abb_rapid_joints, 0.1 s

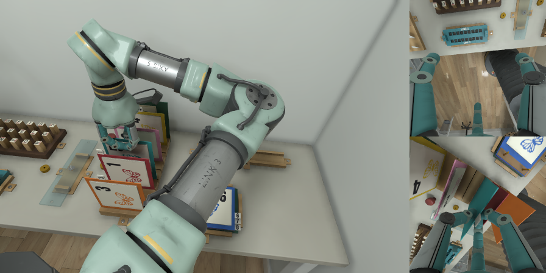R joints 96 56 -79 117 -126 129 40, 426 -278 176, 0 0 -100, -91 40 0, 0, tips 0 -10 146, 5 4 146, -5 5 145. L joints 124 32 -97 89 -107 127 -76, 484 166 328, 0 0 -100, 0 -100 0, 142, tips 0 82 147, 71 -41 147, -71 -41 147. Torso joints 295. Base. Camera 13 -316 595, 65 -26 -71, -32 -94 5
T_ROB_R: MoveAbsJ [95.7,55.9,-78.7,116.6,-126.2,128.6,39.9], vmax, fine, tool0;
T_ROB_R: g_MoveTo 0.0;
T_ROB_R: Set_thumb [0.0,-10.1,145.9];
T_ROB_R: Set_index [4.9,4.5,145.6];
T_ROB_R: Set_middle [-5.3,4.6,144.7];
T_ROB_L: MoveAbsJ [123.5,31.5,-96.7,88.8,-106.7,126.8,-76.4], vmax, fine, tool0;
T_ROB_L: g_MoveTo 142.1;
T_ROB_L: Set_thumb [0.0,82.0,146.6];
T_ROB_L: Set_index [71.1,-41.0,146.5];
T_ROB_L: Set_middle [-71.1,-41.0,146.5];
Set_torso [294.8];
Set_base [0.0,0.0,0.0];

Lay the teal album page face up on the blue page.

T_ROB_R: MoveAbsJ [99.2,63.2,-75.7,116.5,-121.7,129.2,33.6], vmax, fine, tool0;
T_ROB_R: g_MoveTo 33.4;
T_ROB_R: Set_thumb [0.0,17.6,126.6];
T_ROB_R: Set_index [-26.0,-15.4,114.7];
T_ROB_R: Set_middle [23.3,-14.1,117.5];
T_ROB_L: MoveAbsJ [123.5,31.5,-96.6,88.9,-106.6,126.8,-76.3], vmax, fine, tool0;
Set_base [-0.2,0.1,0.0];
